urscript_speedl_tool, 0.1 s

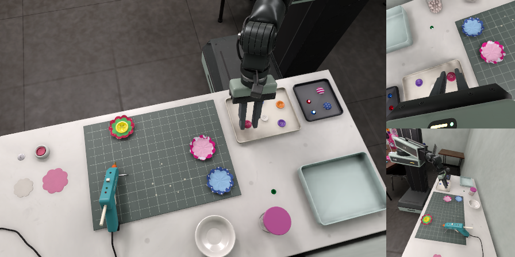R 167 729 307, 6 91 -41, -99 0 -14, 25. Camera 1619, 1 93 37, 100 -1 0

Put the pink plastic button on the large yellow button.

speedl(in_tool([-0.028, 0.213, -0.013, 0.01, -0.07, 0.12]), a=5)
rq_move(205)
